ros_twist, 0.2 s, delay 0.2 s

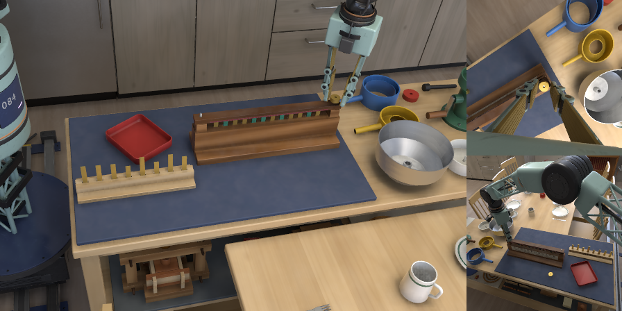R 1033 220 167, 0 0 -100, 99 -15 0, 35. Base. Camera 1019 -1042 1081, -14 70 -69, 96 27 8

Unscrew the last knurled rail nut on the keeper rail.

twist: {linear: {x: -0.002, y: -0.002, z: 0.000}, angular: {x: 0.00, y: -0.01, z: -1.55}}
gripper: {position: 0.035}
cmd_vel: {linear: {x: 0.000, y: 0.000}, angular: {z: 0.00}}
